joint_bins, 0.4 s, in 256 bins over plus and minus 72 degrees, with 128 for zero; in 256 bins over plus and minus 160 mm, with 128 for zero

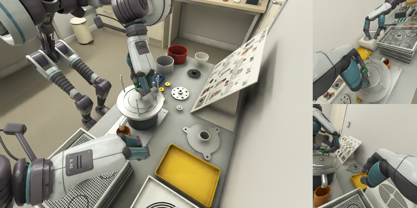R joints -38 115 68 83 154 -41 -52, 857 -357 180, 15 46 -87, 69 58 43, 15, tips 21 40 153, 30 75 154, 6 75 154. L joints 123 22 -76 101 65 -74 52, 749 -159 180, -5 -10 -99, -86 51 -1, 13, tips 24 -34 134, 26 -78 135, 9 -56 78. Torso joints 285. Base. Camera 978 -442 540, -31 55 -77, 86 50 1

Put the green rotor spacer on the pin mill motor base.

128 128 128 128 128 128 128 32 128 128 128 128 128 128 128 128 128 127 128 128 128 128 129 128 19 128 128 128 128 128 128 128 128 128 128 128 128 128
